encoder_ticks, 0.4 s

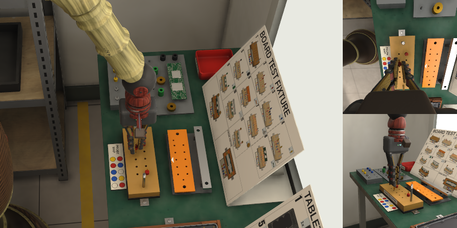R joints 30 22 39 94 0 25 -90, 477 -255 76, 0 0 -100, 86 -50 0, 9. Torso joints 263. Camera -51 -949 1386, 41 44 -80, 79 -61 7
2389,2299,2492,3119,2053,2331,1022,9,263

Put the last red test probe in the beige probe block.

2387,2305,2478,3130,2053,2327,1024,0,263
